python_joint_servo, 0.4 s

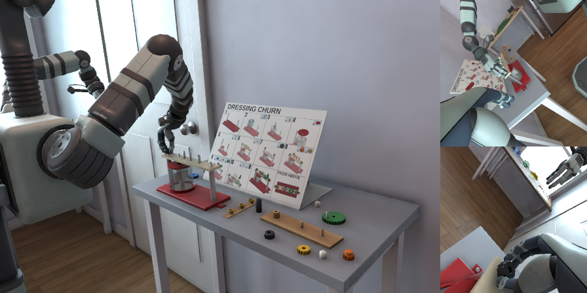R joints 134 3 37 92 -7 -33 -62, 474 69 141, 1 0 -100, 3 100 0, 20, tips 12 23 104, 20 55 105, 5 55 104, -8 36 47. L joints 157 55 27 81 75 -67 -149, 419 380 229, -1 -1 -100, -17 98 -1, 81, tips 12 11 103, 20 -90 104, 5 -89 105, -8 -34 55. Torso joints 680. Base. Camera -184 -902 469, 66 70 -27, 72 -69 -7
right.servo_j([2.341, 0.055, 0.649, 1.599, -0.117, -0.582, -1.086])
right.gripper.move(0.020)
right.move_thumb(0.012, 0.023, 0.104)
right.move_index(0.020, 0.055, 0.105)
right.move_middle(0.005, 0.055, 0.104)
right.move_ring(-0.008, 0.036, 0.047)
left.servo_j([2.748, 0.962, 0.471, 1.407, 1.304, -1.163, -2.601])
left.gripper.move(0.081)
left.move_thumb(0.012, 0.011, 0.103)
left.move_index(0.020, -0.090, 0.104)
left.move_middle(0.005, -0.089, 0.105)
left.move_ring(-0.008, -0.034, 0.055)
torso.move(0.680)
base.move(0.000, 0.000, 0.000)

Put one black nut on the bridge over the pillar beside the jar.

right.servo_j([2.501, -0.015, 0.742, 1.856, 0.253, -0.101, -0.367])
right.gripper.move(0.005)
right.move_thumb(0.014, 0.037, 0.100)
right.move_index(0.019, 0.049, 0.103)
right.move_middle(0.005, 0.049, 0.102)
left.servo_j([2.746, 0.961, 0.471, 1.405, 1.302, -1.164, -2.601])
left.move_thumb(0.013, 0.010, 0.103)
left.move_middle(0.005, -0.090, 0.105)
